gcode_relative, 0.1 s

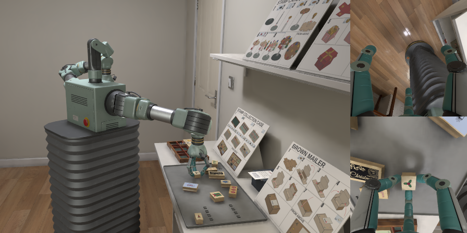R 317 -409 852, 0 0 -100, -48 88 0, 36, tips 0 -27 147, 23 14 147, -21 12 147. L 303 330 1114, 0 0 -100, 76 -65 0, 142, tips 0 82 147, 71 -41 147, -71 -41 147. Base. Camera -797 -1339 1507, 69 68 -25, 70 -71 2

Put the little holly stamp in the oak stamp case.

T1 G91 G1 X0.0 Y0.0 Z0.0 A0.0 B0.0 C0.0 S18.4
T1 M100 (thumb) 0.0 2.7 -1.0
T1 M100 (index) -3.5 -0.8 -1.0
T1 M100 (middle) 2.3 -1.3 -1.0
